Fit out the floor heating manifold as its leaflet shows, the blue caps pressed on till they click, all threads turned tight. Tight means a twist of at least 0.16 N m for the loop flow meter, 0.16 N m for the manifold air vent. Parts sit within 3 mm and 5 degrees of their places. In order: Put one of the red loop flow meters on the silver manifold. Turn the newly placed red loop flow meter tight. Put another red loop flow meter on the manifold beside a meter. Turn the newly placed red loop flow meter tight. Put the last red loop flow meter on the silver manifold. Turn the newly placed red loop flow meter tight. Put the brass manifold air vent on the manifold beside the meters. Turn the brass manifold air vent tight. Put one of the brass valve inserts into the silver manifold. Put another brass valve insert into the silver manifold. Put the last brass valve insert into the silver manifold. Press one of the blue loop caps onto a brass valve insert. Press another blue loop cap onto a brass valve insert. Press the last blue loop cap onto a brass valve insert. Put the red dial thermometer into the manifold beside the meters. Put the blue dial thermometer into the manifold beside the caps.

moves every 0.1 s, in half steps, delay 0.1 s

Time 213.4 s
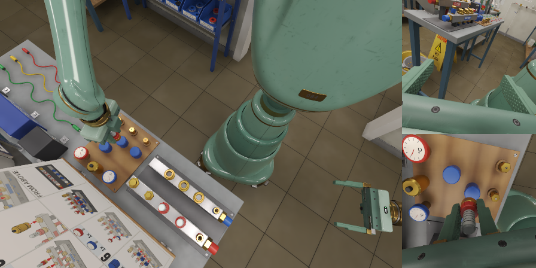C567 R447644305500600500499500600026e447548365 L611654262404521519518494598110e672598309

R555464433502390501500
R554466430499390502500
R555472429499390502500
R555474429500390500500
R556480427500390500500
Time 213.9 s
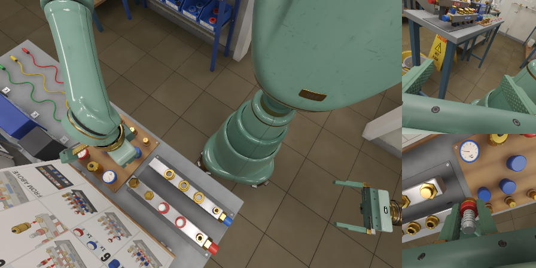C567 R460636288500600500420500560026e448552356 L611654262404521519518494598110e672598309

R555486429500394500500
R548492440499410502500e519516441
R536494454499430502500
R524498470499454502500
R515500484500472500500
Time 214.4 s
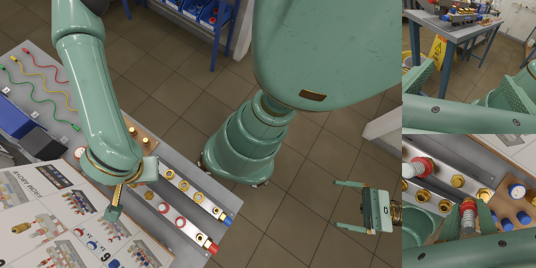C567 R472634273500600500401500484026e453558341 L611654262404521519518494598110e672598309

R507500493498486499500
hold
R500498500500500500500
hold
hold
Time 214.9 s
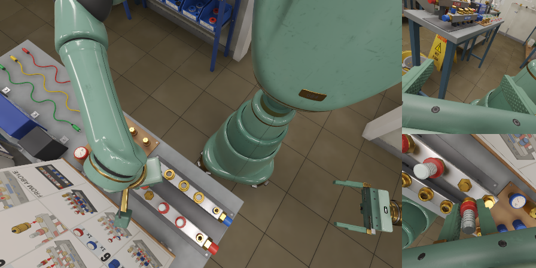C567 R473634271500600500403500475026e454559338 L611654262404521519518494598110e672598309

R508500484
R513502468
R512510467502500501500
R507518478
R504522491
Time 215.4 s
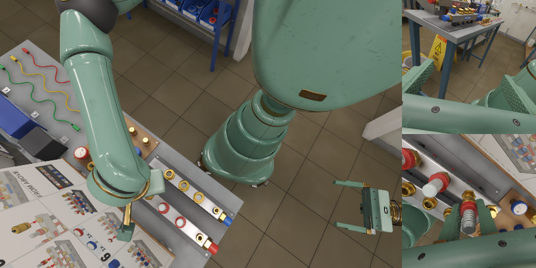C567 R475635265500600501403500475026e456560333 L611654262404521519518494598110e672598309

R500520500
R501512503
R502504501
hold
hold
R502504501500532500500
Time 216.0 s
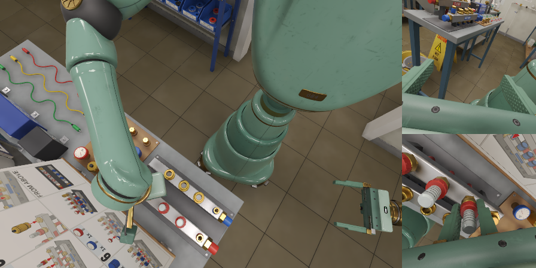C567 R475638265500600500403500475026e458562332 L611654262404521519518494598110e672598309

R502504501501566498500
R502504501501594498500
R501504503499612497500
R501504503499622497500
R501502503499622497500
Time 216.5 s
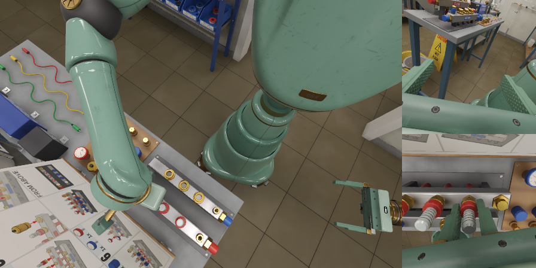C567 R475638265500600500417500556026e458562332 L611654262404521519518494598110e672598309

R501502503501622498500
R501502503499622497500
R501502503499624497500
R501502503499622497500e497494498
R502502501499622497500
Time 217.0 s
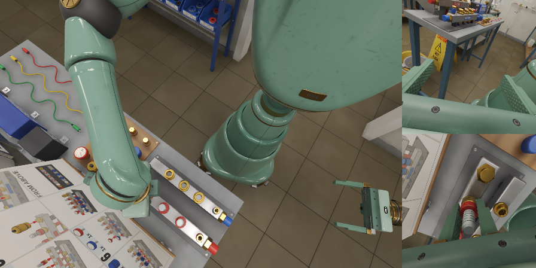C567 R475639265500600500502500600026e458562332 L611654262404521519518494598110e672598309

R503502502501622498500
R503502502501622498500
R503502502499622497500
R503502502499622497500
R503502502499622497500
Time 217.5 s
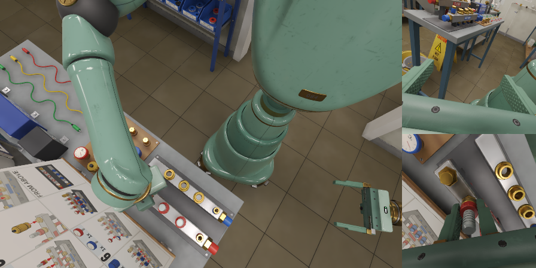C567 R475639265499600499594501533026e457561332 L611654262404521519518494598110e673598309

R503502502499624497500
R503502502500622496500
R503502502500622496500
R503502502499622497500e498492496
R502500501499624497500
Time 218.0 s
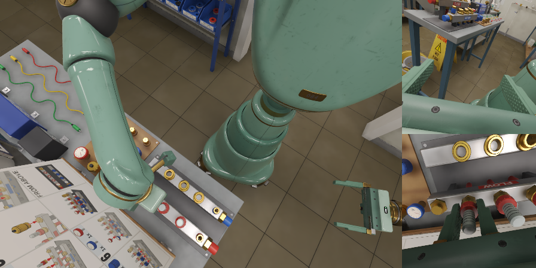C567 R475639265499600500579501439026e457561332 L611654262404521519518494598110e673598309

R503500499498622496500
R503500499498622496500
R503500499498616499500
R502500501498588499500
R502500501498552499510
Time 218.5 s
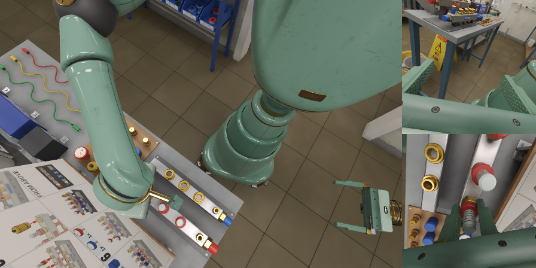C567 R475639265499600501484501401026e457559330 L611654262404521519518494598110e673599309

R502500501498524499500
R502500501
hold
hold
hold
R500500500500468500500
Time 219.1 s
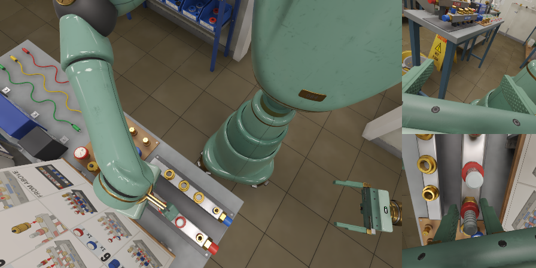C567 R476639265500600500468500405036e457559331 L611654262404521519518494598110e673599309

R500500500500434500500
R500500500499406502500
R500498500499388502500
R499498502499380502500
R499498502502378501500
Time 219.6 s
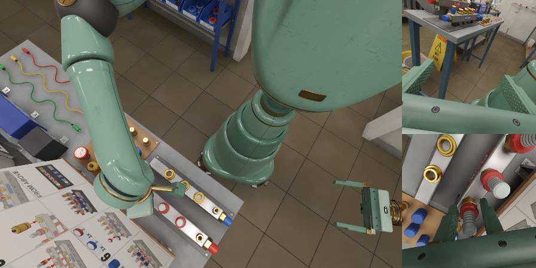C567 R476639265500600499530500405036e457560331 L611654262404521519518494598110e673599309

R500500500502380501500
R500500500500380500500
R500500500499380502500
R499498502499378502500e498496499
R502498501499378502500
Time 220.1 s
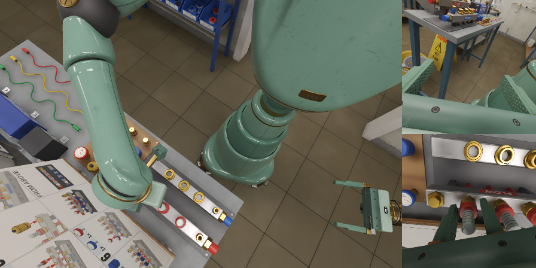C567 R475639265500600500599500484036e457561332 L611654262404521519518494598110e673599309

R500498500499378502500
R500500500501380503500
R499500502501380503500
R500500500500380500500
R500498500500380500500
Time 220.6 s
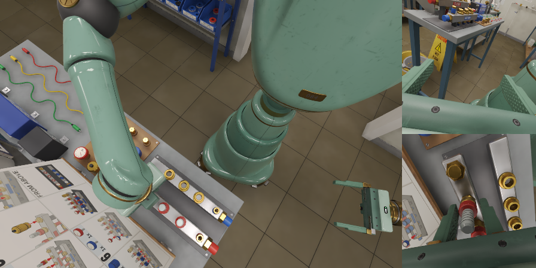C567 R476639265500600500558500581036e457561332 L611654262404521519518494598110e673599309

R500498500499380502500
R501500503499378502500
R501500503499380502500
R500498500499380502500
R500498500499378502500
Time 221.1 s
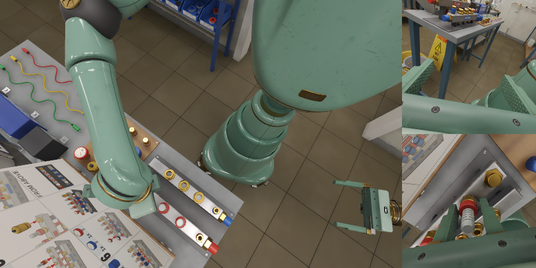C567 R476639265500600500454500589036e458562332 L611654262404521519518494598110e673599309

R500500500499378502500
R499500502499378502500e499496497
R499498502499384502500
R500498500500414500500
R500500500500448500464
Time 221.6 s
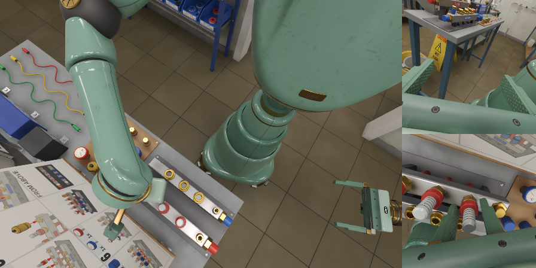C567 R475639265500600500400500491036e458562332 L611654262404521519518494598110e672598309

R500500500500476500500
hold
hold
hold
hold
R502498501500532500500
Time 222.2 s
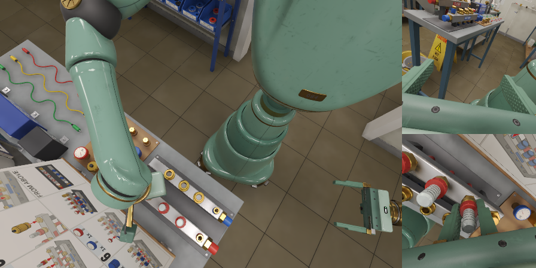C567 R475639265500600500403500475026e458562332 L611654262404521519518494598110e672598309

R502498501500566500500
R502498501501594498500
R502498501501612498500
R502498501501620498500
R502498501499620497500
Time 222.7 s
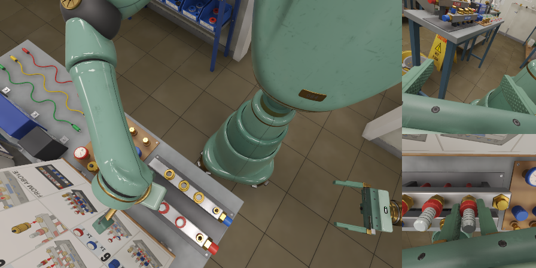C567 R475639265500600500412500547026e458562332 L611654262404521519518494598110e672598309

R502498501498622499500
R502498501498622499500
R502498501499622497500
R502498501499620497500
R502498501499622497500
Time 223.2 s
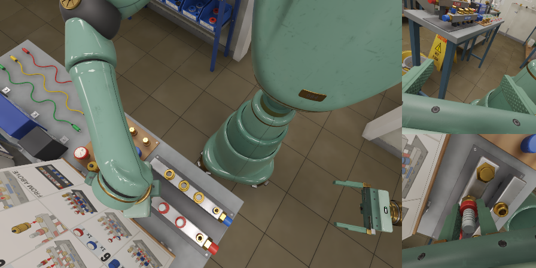C567 R475639265500600500503500600026e458562332 L611654262404521519518494598110e672598309

R501498503498622499500e497492498
R501498503501620498500
R501498503501620498500
R501498503501620498500
R501498503501622498500
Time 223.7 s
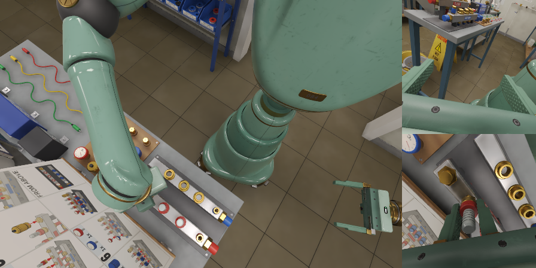C567 R475639265500600500590500543026e457561331 L611654262404521519518494598110e672598309

R501498503499622497500
R502498501499620497500
R502498501499622497500
R503498502499622497500
R503498502499620497500
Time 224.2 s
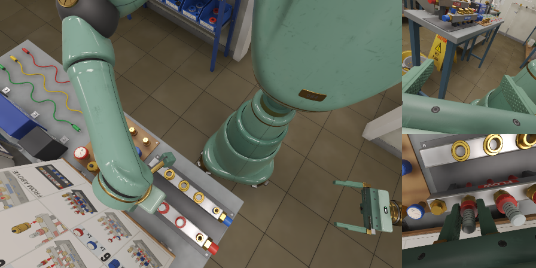C567 R475639265499600500578501438026e457560331 L611654262404521519518494598110e672598309

R503498502499620497500e497492498
R503498502498620496500
R503498502498616496500
R502498501498586499500
R502498501498554499510
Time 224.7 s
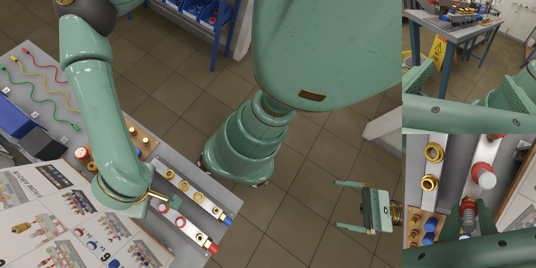C567 R475639265500600500479500402026e457559331 L611654262404521519518494598110e673598309

R502498501498526499500
hold
R500500500500500500500
hold
hold
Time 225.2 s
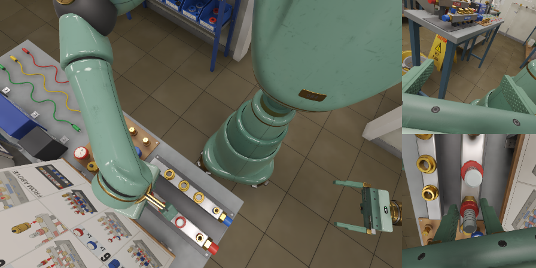C567 R475639265500600500468500405036e457559331 L611654262404521519518494598110e673598309

hold
R501498503500468500500
R501500503500432500500
R500500500499404502500
R500500500499390502500
R500498500499382502500
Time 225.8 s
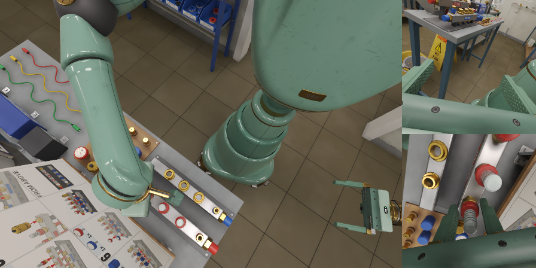C567 R475639265500600500509500400036e457560331 L611654262404521519518494598110e673598309

R500498500501378503500
R499500502501378503500
R500500500500378500500
R500500500500380500500
R500500500499380502500e499496497
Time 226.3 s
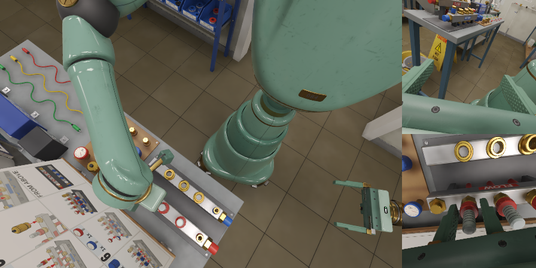C567 R475639265500600500593500463036e457561332 L611654262404521519518494598110e673598309

R502498501499378502500
R500498500501378503500
R499500502501380503500
R500500500500380500500
R502498501500380500500
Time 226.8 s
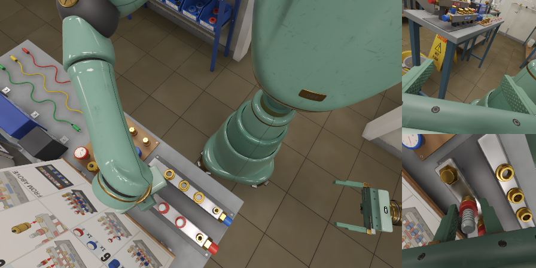C567 R475639265500600500575500566036e457561331 L611654262404521519518494598110e673598309

R500498500499378502500
R499500502499378502500
R499500502499380502500
R502500501499380502500
R500500500499380502500
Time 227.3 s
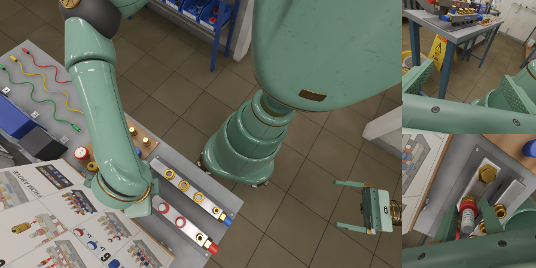C567 R475639265500600500474500597036e458562332 L611654262404521519518494598110e673598309

R500498500499378502500
R500498500499378502500
R502500501500378500500
R502500501502386501500
R499500502499414502500
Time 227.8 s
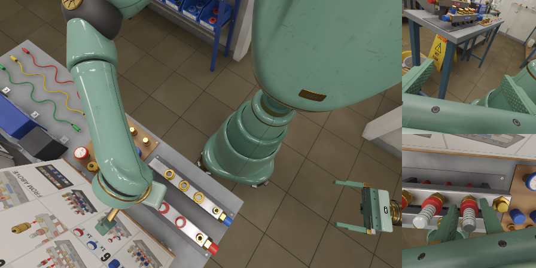C567 R475639265500600500402500520036e458563332 L611654262404521519518494598110e673598309

R499500502499448502464
R499498502500476500500
hold
R503498499
hold
